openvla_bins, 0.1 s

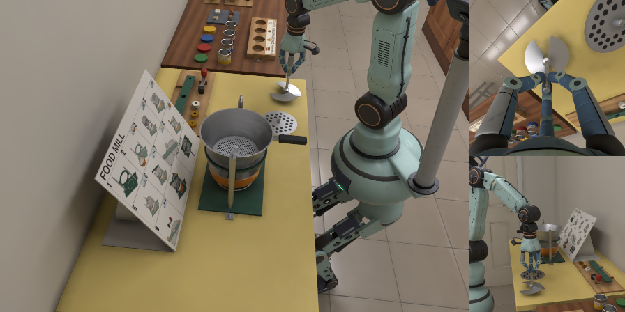R 200 -311 1404, -3 70 71, -95 20 -24, 5, tips 0 -11 147, 9 5 147, -10 6 147. Base. Camera 882, 4 -70 -71

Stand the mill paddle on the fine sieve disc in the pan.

128 128 128 128 128 128 0 128 128 128 128 128 128 128 128 128 128 128 128
